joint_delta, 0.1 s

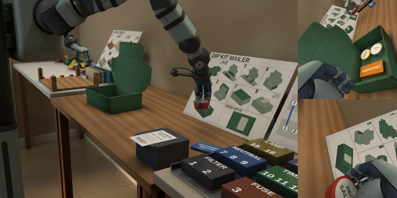R joints 130 51 -8 90 -16 -17 -74, 498 -420 910, 2 0 -100, 86 51 1, 48, tips 13 8 104, 18 67 105, 3 70 105, -10 65 102. L joints 53 97 118 135 38 -9 -104, 357 256 981, 8 -10 -99, -57 81 -13, 20, tips 13 -23 104, 17 -55 105, 3 -56 106, -11 -56 102. Torso joints 783. Base. Camera -296 -1170 1198, 58 78 -25, 80 -60 0

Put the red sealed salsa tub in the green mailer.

R545462487588513534495485t501526495i499484497m500491498r500496499 L500498501499501500500499t500500501i500500500m500500500r500500500 B500500500
